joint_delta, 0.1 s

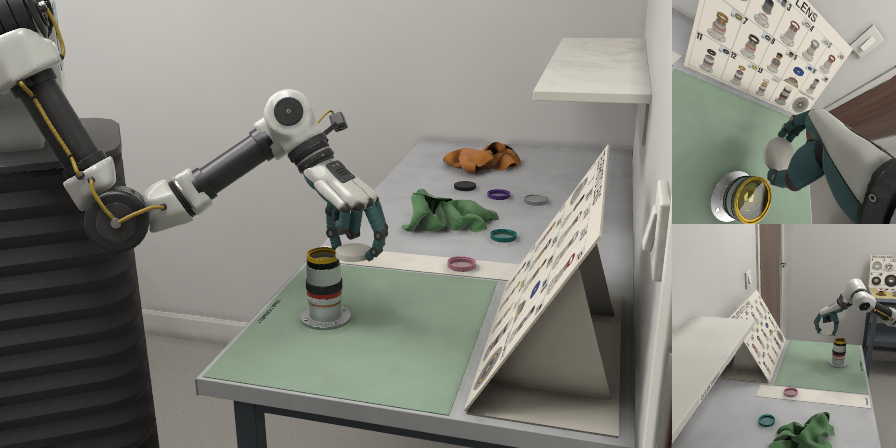R joints 18 13 102 -16 -94 46, 482 -378 144, 0 -1 -100, 62 -79 1, 51, tips 15 12 124, 24 78 126, 6 79 125, -10 41 58, -21 41 53. Torso joints 404. Base. Camera 159 -1483 604, 24 91 -34, 96 -27 -3

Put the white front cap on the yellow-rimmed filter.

R478437566437459473486t500507499i499495499m500496499r500500500l500501499 B500500500
